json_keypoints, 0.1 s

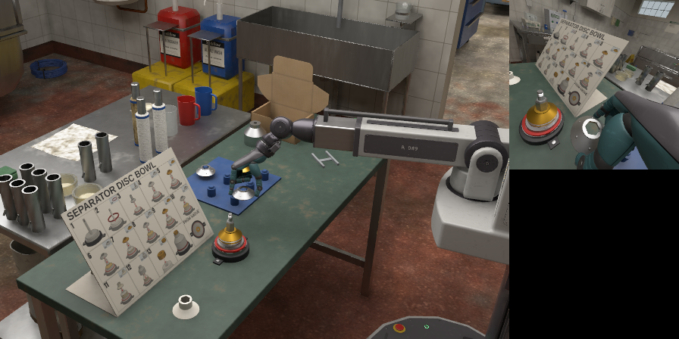R 698 212 125, -12 36 -93, 95 31 0, 39, tips 15 5 122, 15 84 123, 7 33 79, -8 30 71, -18 31 63. Base. Camera 96 1568 1077, 33 -80 -51, -92 -39 1
{"arm": {"points": [712.1, 169.7, 236.5, 670.2, 203.2, 125.2, 725.9, 221.6, 125.2], "thumb": [14.6, 5.3, 122.2], "index": [15.2, 84.5, 122.9], "middle": [6.6, 33.3, 78.7], "ring": [-8.4, 29.6, 71.1], "little": [-17.6, 30.9, 63.4]}, "base": [0.0, 0.0, 0.000]}

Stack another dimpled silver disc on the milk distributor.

{"arm": {"points": [702.1, 221.2, 247.0, 669.2, 260.0, 136.2, 711.8, 271.0, 136.1], "thumb": [14.7, 10.1, 122.2], "index": [15.2, 80.7, 123.6], "middle": [6.6, 33.2, 78.7], "ring": [-8.6, 29.4, 70.0], "little": [-17.1, 30.9, 64.8]}}
